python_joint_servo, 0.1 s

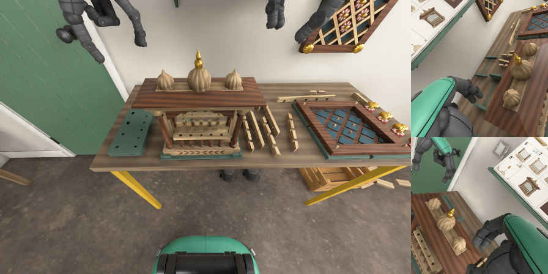R joints 100 51 -36 121 -88 96 -142, 422 -119 374, 7 16 -98, 84 53 15, 30, tips 15 24 124, 24 70 125, 6 69 126, -10 40 66, -21 39 60. L joints 90 51 -34 110 91 -96 18, 481 164 328, -2 -11 -99, -78 62 -5, 72, tips 15 -3 124, 24 -90 125, 6 -91 125, -10 -41 66, -21 -39 59. Torso joints 168. Base. Head 0 38. Camera 181 0 423, 63 0 -78, 0 -100 0
right.servo_j([1.749, 0.895, -0.630, 2.112, -1.537, 1.672, -2.485])
right.gripper.move(0.030)
right.move_thumb(0.015, 0.024, 0.124)
right.move_index(0.024, 0.070, 0.125)
right.move_middle(0.006, 0.069, 0.126)
right.move_ring(-0.010, 0.040, 0.066)
right.move_little(-0.021, 0.039, 0.060)
left.servo_j([1.565, 0.897, -0.590, 1.923, 1.581, -1.676, 0.312])
left.gripper.move(0.072)
left.move_thumb(0.015, -0.003, 0.124)
left.move_index(0.024, -0.090, 0.125)
left.move_middle(0.006, -0.091, 0.125)
left.move_ring(-0.010, -0.041, 0.066)
left.move_little(-0.021, -0.039, 0.059)
torso.move(0.168)
base.move(0.000, 0.000, 0.000)
head.move(0.000, 0.668)

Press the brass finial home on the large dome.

right.servo_j([1.742, 0.901, -0.630, 2.117, -1.537, 1.670, -2.486])
right.move_thumb(0.015, 0.025, 0.124)
left.move_index(0.024, -0.091, 0.125)
left.move_little(-0.021, -0.040, 0.059)
head.move(0.003, 0.667)
